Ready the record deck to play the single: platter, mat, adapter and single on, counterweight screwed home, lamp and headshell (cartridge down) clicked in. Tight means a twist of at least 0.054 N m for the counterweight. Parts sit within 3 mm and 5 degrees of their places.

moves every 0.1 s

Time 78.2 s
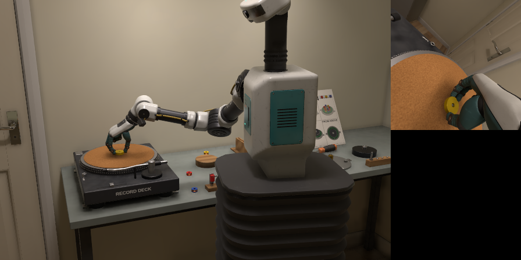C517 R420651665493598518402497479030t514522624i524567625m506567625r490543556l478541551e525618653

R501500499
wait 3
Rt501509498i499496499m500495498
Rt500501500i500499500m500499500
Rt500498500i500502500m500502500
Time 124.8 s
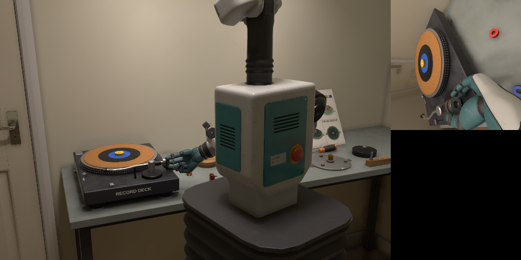C517 R473649629406503465479574563035t515520624i524570625m507570625r490543556l478541551e560645558

Rm500507500r500499505l501498506
Ri500501500m499505500r500499503l501499503
R500500499502500500500m499504501l500500503
R499499500504499501500r500500502l500500502
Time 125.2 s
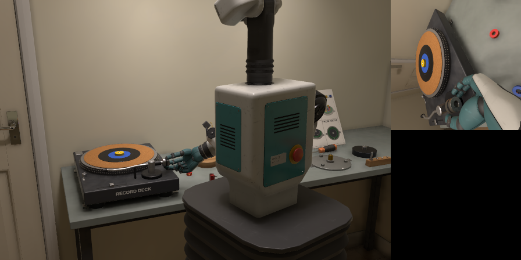C517 R473649630406504465479573564042t515518624i524575625m506576625r490540562l478540556e560645558

R499498500508498501500r500500502
R500496501513498501500r500500502l500500502
R500495501517498501500m500499500r500500502l501500501
R500494501518497501500m500498500r500500502l501500501
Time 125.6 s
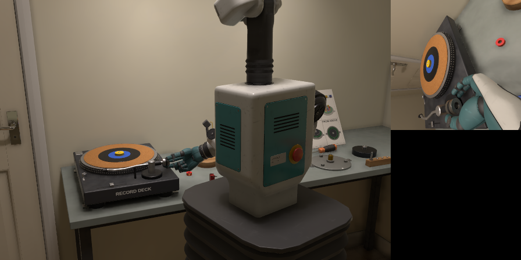C517 R473649630407509463476561575043t515518624i524575625m506578625r490540564l478540559e560646557

R500493501519497501500m500497500r500500502
R500493502520497501500l500499501
R500494502520497502500
R500494501519497502500
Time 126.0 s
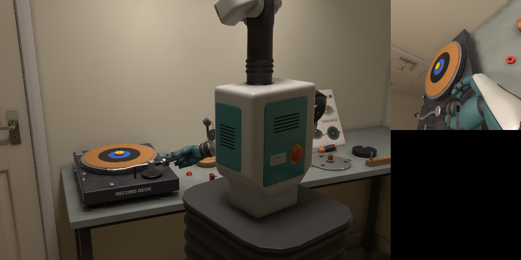C517 R473647632409518463471537588042t515518624i524575625m506575625r490540566l479539560e561646556

R500495501517497501500
R499496502515497501500
R499498503512498501500
R499499502508499501500
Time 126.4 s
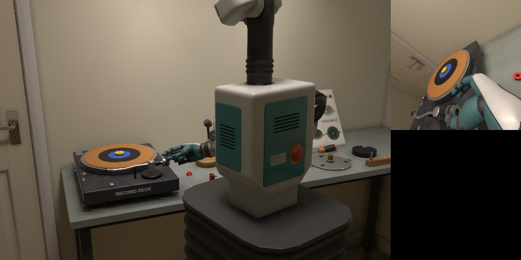C517 R473646633410525464467517593042t515518624i524575625m506575625r490540566l478539560e562646557

R499500501
R499500501501500500500t499502500
hold
hold
Rt498504500
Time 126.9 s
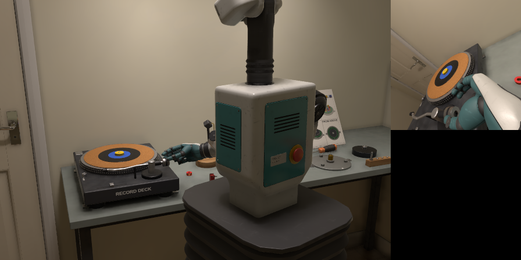C517 R473647634410525464466514593044t516515625i524575625m506575625r490540566l478539560e562646557

Rt498505500
Rt498506500
R498498502
R497496504t497506499
R496496506t497507499
R496497507t497508499
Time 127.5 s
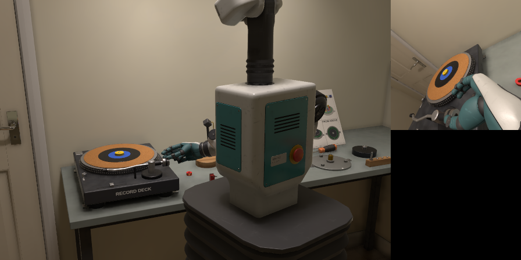C517 R472646635410525464466514593043t516516625i524575625m506575625r490540566l478539560e561645559

R496499508
R496501508t496506499
R496503507
R496503506t495502499
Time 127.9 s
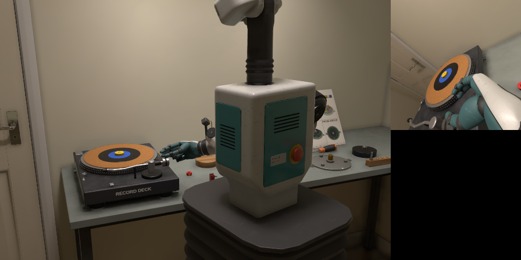C517 R471646639410525464466514593037t516523624i524575625m506575625r490540566l478539560e559643562

R497504505t495500500
R498505505t496498500
R498505503t499496501
R498506502t501495501
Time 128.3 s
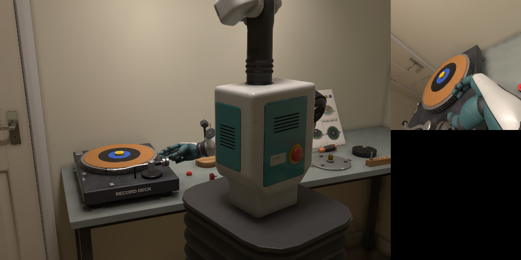C517 R470649641410525464466514593038t512522624i524575625m506575625r490540566l478539560e558642564

R498507500t502496501
R499508498t502497500
R500507496t502497500
R501506494
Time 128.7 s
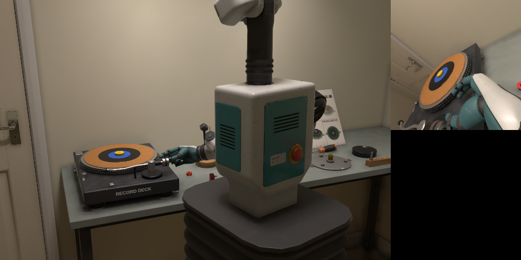C517 R469652641410525464466514593039t515521624i524575625m506575625r490540566l478539560e558642563

R501506493t500496500
R501504491
R502502490t499494500
R502500489
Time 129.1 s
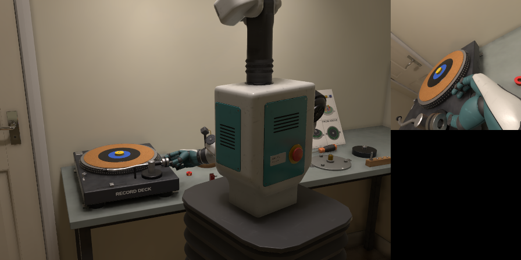C517 R470655639410526464467514593038t514521624i524575625m506575625r490540566l478539560e559644561

R502498490t501493501
R502496490
R502496491t503495501
R502495491t505497500
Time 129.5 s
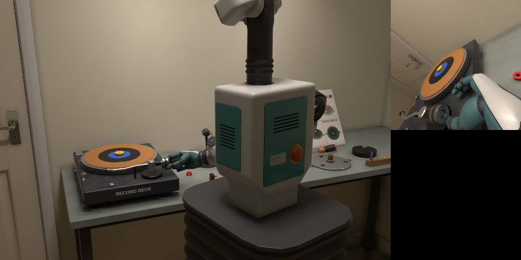C517 R471655635410525464467514593044t512515625i524575625m506575625r490540566l478539560e561645558

R501494492t505499500
R501493492
R501492494t504503500
R501491495
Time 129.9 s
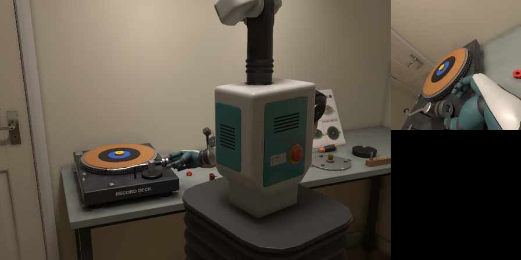C517 R472653633410525464467514593046t515513625i524575625m506575625r490540566l478539560e562646555

R500490496t503504500
R500490497t503505500
R499490499t502506499
R499491501t502506499
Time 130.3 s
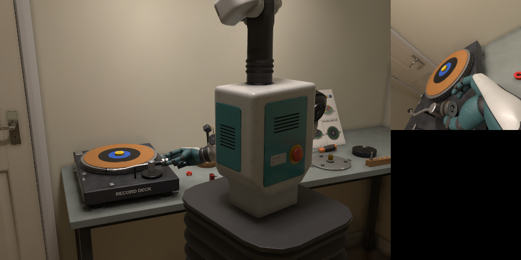C517 R472650632410525464467514593045t516515625i524575625m506575625r490540566l478539560e561647555

R498491502t501507499
R498492504
R497493505t499507500
R497494506
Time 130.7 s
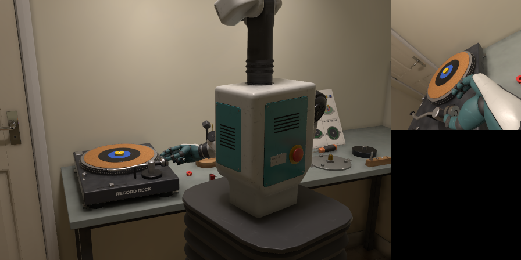C517 R471647633410525464466514593043t518517624i524575625m506575625r490540566l478539560e560646557

R497496506t498507500
R497497507t497506499
R496499507t496505499
R496500507
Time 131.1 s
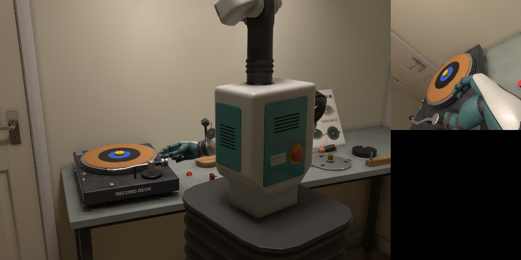C517 R470645636410525464466514593038t518521624i524575625m506575625r490540566l478539560e559644560

R497501506t495501500
R497502506t495500500
R497503505t495499500
R497504505t495498500
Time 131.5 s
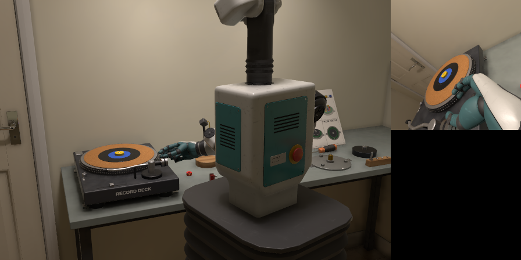C517 R469647640410525464466514593037t516523624i524575625m506575625r490540566l478539560e557643562

R498506504t496497500
R498506503t498496500
R499507501t499496500
R499507499t500496500
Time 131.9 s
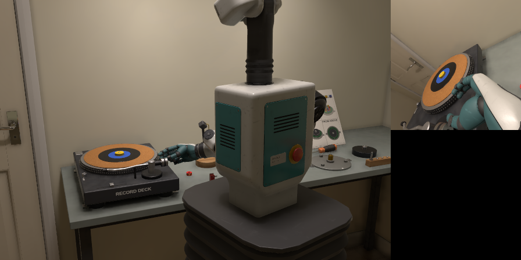C517 R468650641410525464466514593040t512520624i524575625m506575625r490540566l478539560e557642564

R500507496t501496500
R500507495
R501506493
R501505491t501496501
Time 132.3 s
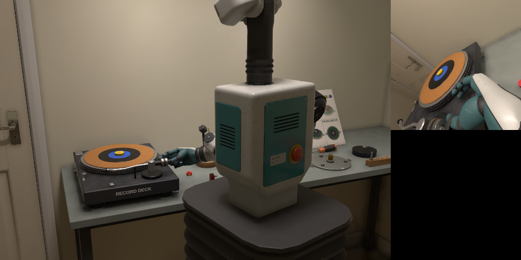C517 R469654640410525464466514593040t513520624i524575625m506575625r490540566l478539560e557643562

R502503490
R502501490t502495501
R502499490
R502498490t503496501
